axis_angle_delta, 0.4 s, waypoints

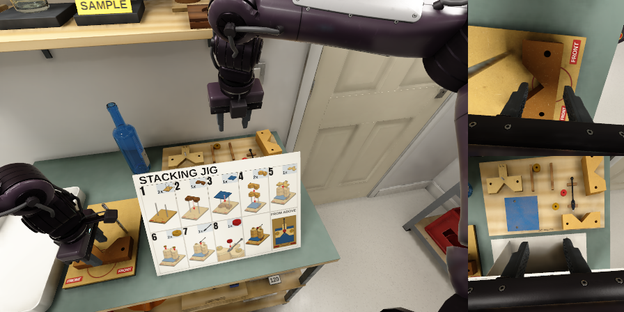R 554 -97 1178, 26 0 -97, 0 -100 0, 50. L 412 296 923, 0 0 -100, -100 0 0, 52. Base. Head -11 46. Camera 135 -14 1512, 67 -14 -73, -20 -98 0

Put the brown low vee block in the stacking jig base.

left position: -0.5 0.3 -2.2; rotation: 1.00 -0.10 -0.01 0.4
base: 0.0 0.0 0.0
